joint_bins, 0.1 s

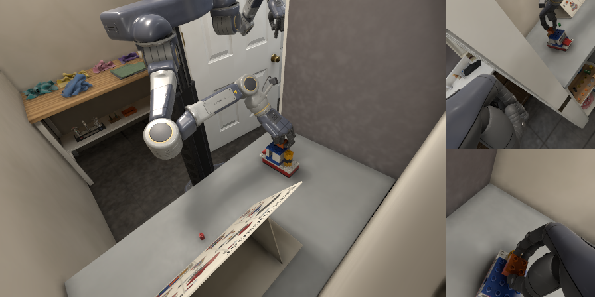R joints 50 65 -96 114 29 -80 86, 480 -132 134, 6 18 -98, 96 -28 0, 25, tips 16 25 124, 23 65 125, 6 65 125, -10 42 56, -22 42 51. L joints 99 77 -43 123 116 -100 -10, 282 301 349, 1 0 -100, -77 64 0, 0, tips 21 -44 80, 17 -48 125, 6 -43 75, -10 -41 66, -23 -38 59. Torso joints 655. Base. Camera 649 -700 651, -45 58 -67, 85 51 -13

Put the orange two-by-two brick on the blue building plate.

128 128 129 128 129 128 127 28 128 128 128 128 128 128 128 128 128 128 128 128 128 128 128 128 128 128 128 128 128 128 0 128 128 128 128 128 128 128 128 128 128 128 128 128 128 128 128 128 128 128
